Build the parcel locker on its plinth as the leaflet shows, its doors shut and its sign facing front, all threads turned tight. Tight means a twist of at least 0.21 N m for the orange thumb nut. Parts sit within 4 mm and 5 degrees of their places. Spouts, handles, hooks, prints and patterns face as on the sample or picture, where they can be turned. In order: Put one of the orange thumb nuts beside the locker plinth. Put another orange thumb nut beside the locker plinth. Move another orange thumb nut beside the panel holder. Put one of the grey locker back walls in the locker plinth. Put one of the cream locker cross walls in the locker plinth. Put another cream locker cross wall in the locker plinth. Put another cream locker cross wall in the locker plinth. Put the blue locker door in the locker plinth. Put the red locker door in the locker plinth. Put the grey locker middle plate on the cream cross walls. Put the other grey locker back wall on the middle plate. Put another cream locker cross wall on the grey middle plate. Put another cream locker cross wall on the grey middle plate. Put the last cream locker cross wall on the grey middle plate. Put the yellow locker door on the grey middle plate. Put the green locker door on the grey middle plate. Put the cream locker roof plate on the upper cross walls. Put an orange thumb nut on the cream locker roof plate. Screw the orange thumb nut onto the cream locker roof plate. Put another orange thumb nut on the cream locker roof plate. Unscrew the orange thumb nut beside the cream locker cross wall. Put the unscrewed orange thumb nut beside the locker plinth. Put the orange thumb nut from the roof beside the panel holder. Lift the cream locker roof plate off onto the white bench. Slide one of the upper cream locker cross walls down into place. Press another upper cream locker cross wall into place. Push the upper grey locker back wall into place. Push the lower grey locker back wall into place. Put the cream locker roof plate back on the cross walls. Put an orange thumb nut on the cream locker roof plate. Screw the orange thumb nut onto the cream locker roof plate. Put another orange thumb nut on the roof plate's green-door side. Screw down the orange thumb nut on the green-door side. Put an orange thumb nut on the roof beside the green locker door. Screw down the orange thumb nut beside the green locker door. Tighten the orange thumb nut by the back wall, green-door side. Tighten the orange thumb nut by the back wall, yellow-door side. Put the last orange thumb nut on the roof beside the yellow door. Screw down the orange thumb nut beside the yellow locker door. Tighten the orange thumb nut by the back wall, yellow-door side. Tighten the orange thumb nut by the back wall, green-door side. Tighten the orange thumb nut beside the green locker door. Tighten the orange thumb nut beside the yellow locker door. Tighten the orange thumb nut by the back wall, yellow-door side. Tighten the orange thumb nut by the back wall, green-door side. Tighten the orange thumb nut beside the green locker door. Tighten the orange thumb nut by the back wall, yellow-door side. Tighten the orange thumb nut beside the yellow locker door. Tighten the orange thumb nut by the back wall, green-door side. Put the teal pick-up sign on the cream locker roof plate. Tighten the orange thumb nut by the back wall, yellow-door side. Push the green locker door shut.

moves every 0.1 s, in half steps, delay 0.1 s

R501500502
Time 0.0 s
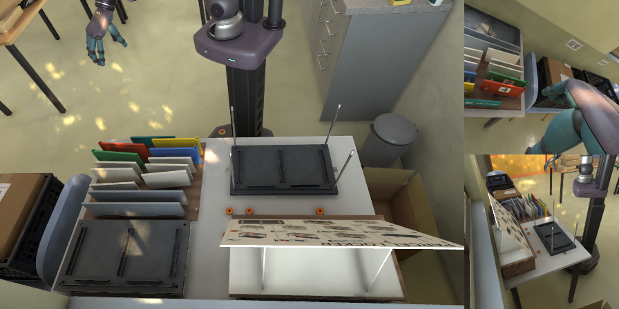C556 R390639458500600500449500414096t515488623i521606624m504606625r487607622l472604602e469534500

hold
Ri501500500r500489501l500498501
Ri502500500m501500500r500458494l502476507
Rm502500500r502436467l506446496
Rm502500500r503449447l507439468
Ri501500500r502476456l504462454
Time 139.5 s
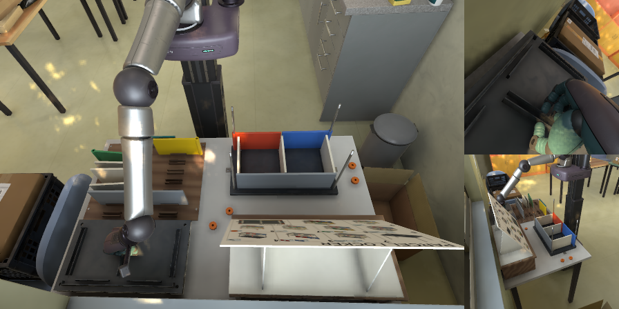C556 R403721308500600500400500503006t518532607i518562608m506543575r490540566l478539560e439607372

Rt502518490i504480489
R500502502t503520488i505479487m500500497r500500497
Rt503521488i505479487m500500497r500500497l501500497
Rt503522487m500500497
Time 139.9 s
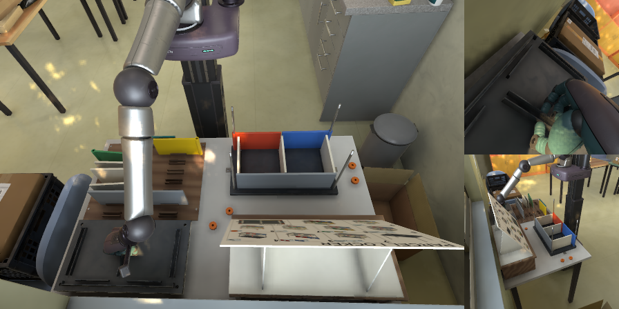C556 R403721308500600500400500503006t518532606i518561608m506543571r490540563l479539557e439608373

Rm500500497r500500497
Rm500500497r500500497l500500498
hold
Ri505478486m500500497r500501497l500501498
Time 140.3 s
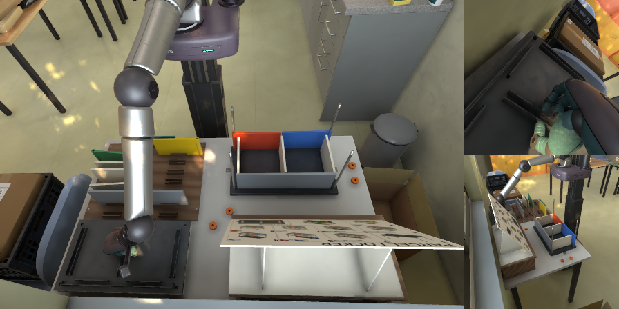C556 R403721308500600500400500503005t518532606i518561608m506544567r490540559l479539554e439608373

hold
Rm500500497l500501498
hold
R500494502m500501498r500501499l500501499
R500486504
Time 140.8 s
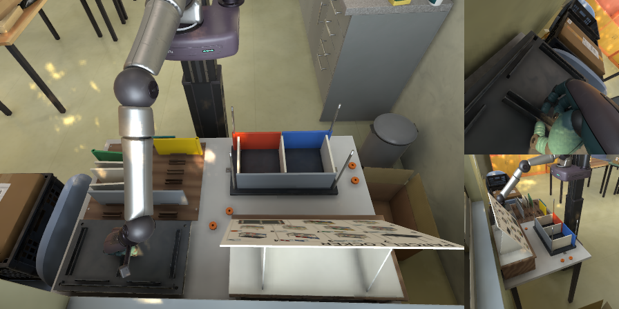C556 R403721308500600500400500503005t518532607i518561608m506544564r490541557l478540552e439608373

R500468504
R500440504m500501500r499501499l500501499
R500412502
R502390506
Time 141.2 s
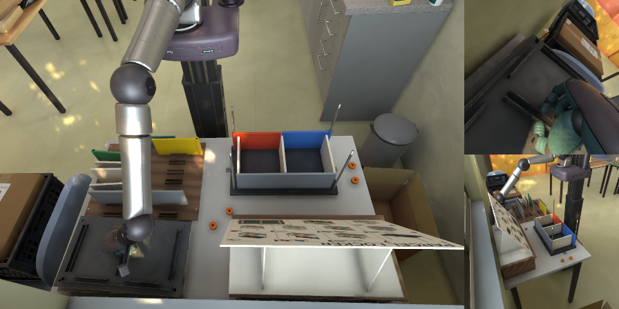C556 R403716308500600500400500503006t519532607i518560609m506545563r490542556l478542551e438598371

R504382512
R510378520e504372502
R515382532
R523388544
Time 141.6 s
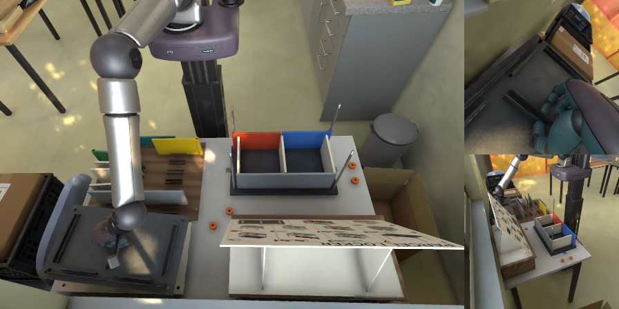C556 R404698310500600500400500503006t519532607i518560609m506545563r490542556l478542551e438577371

R529396556
R533404569
R539412579
R543420587
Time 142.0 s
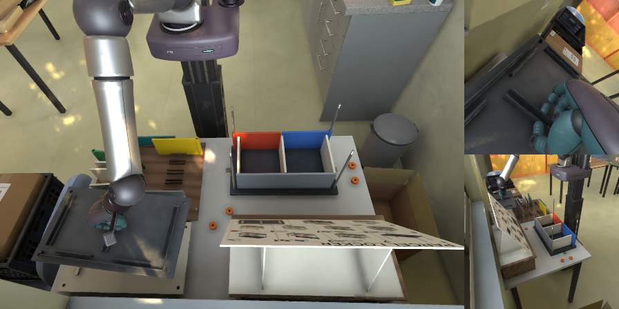C556 R409681319500600500400500503006t519532607i518560609m506545563r490542556l478542551e441556376

R549428591e535404541
R552436593e539412541
R558442593e543422543
R567446591
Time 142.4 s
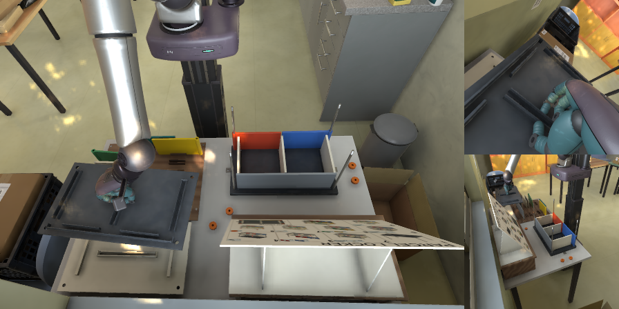C556 R417669334500600500400500503006t519532607i518560609m506545563r490542556l478542551e447540383

R575452587
R583456583
R591464576t500522485r500501500
R599470570
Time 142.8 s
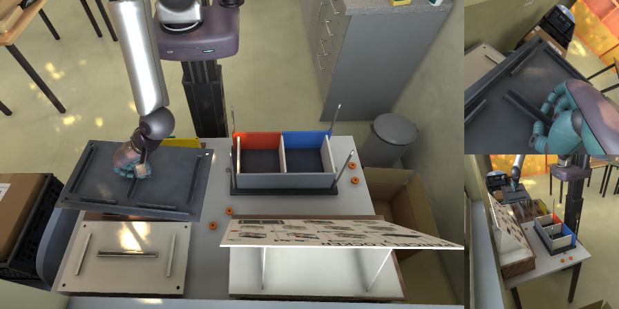C556 R430662348500600500400500504006t519532607i518560609m506545563r490542556l478542551e454530390

R605478562
R609484556
R611488548
R613492544
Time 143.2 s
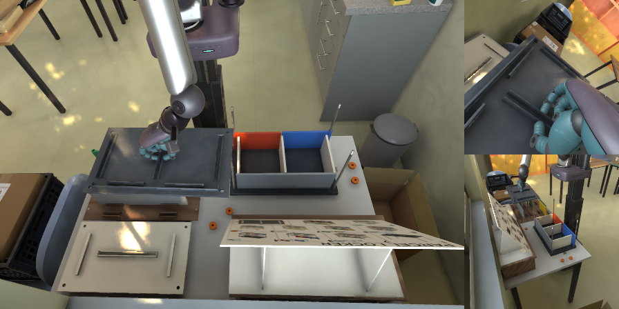C556 R447658358500600500400500503006t518532607i518560609m506545563r490543556l478542550e462526394

R613494544e558500507
R615494542
R615494542
R613494540
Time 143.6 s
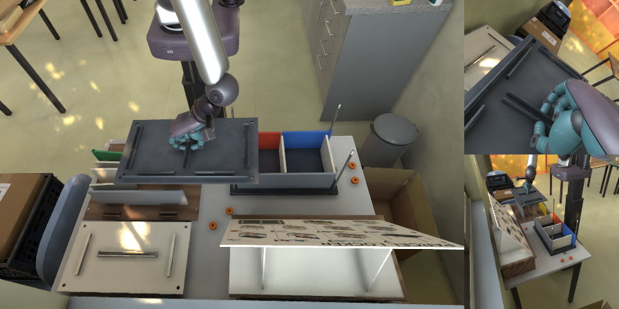C556 R467658365500600500400500503006t518532607i518560609m506545563r490543556l478542550e472526395

R613494542
R613494542
R613494542
R613494542
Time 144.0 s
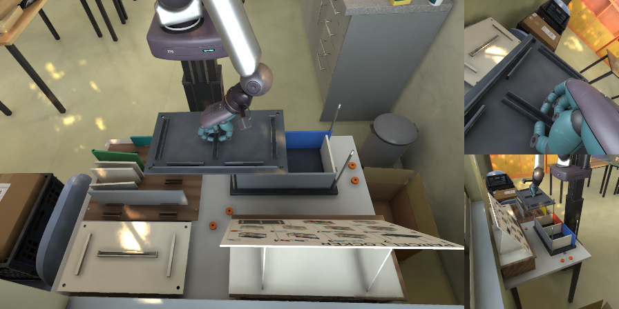C556 R487657372500600500400500503006t518532607i518560609m506545563r490543556l478542550e481529396

R613496540e560522509
R611496540e562524511
R609496540
R605496540
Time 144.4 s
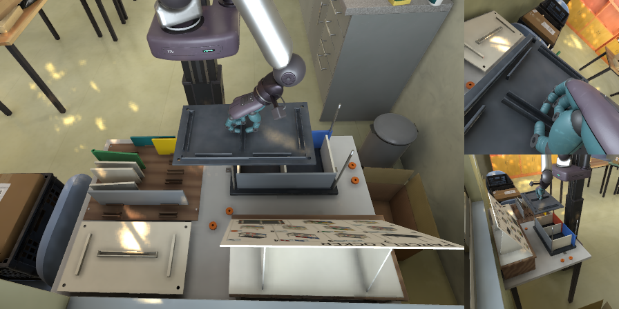C556 R506657378500600500400500504006t518532607i518560609m506545563r490543556l478542550e491532397

R599498538
R595500536
R589504533
R583506531
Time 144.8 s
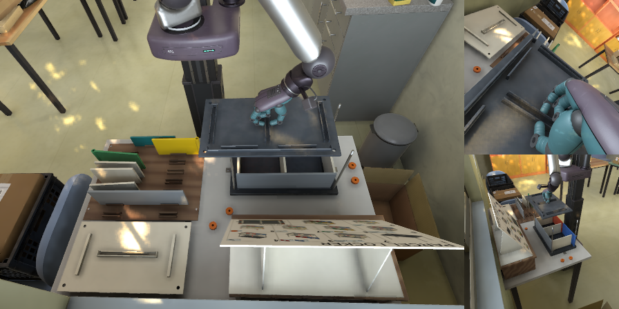C556 R523658384500600500400500504006t518532607i518560609m506545563r490543556l478542550e500538399

R570514527
R554520521
R534522515
R516514508
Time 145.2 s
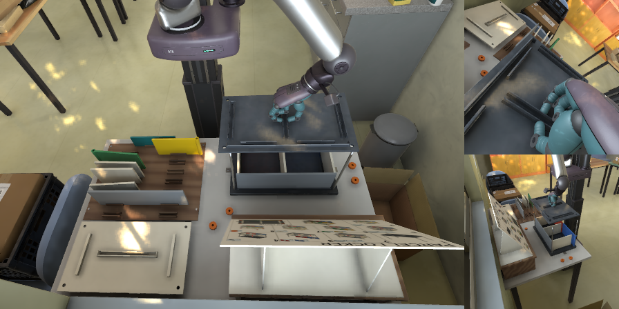C556 R535661388500600500400500503006t518532607i518560609m506545563r490543556l478542550e506544399

hold
hold
hold
hold
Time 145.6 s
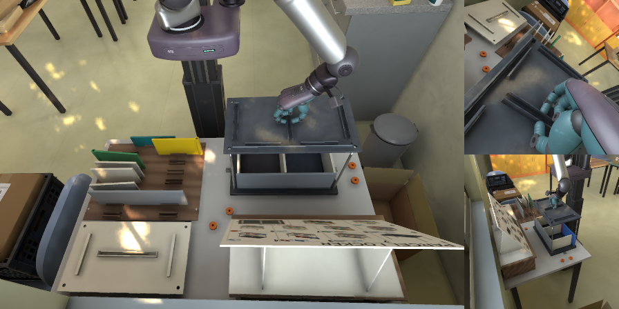C556 R537662388500600500400500503006t518532607i518560609m506545563r490543556l478542550e507545399

hold
hold
R496494502
Re506498506
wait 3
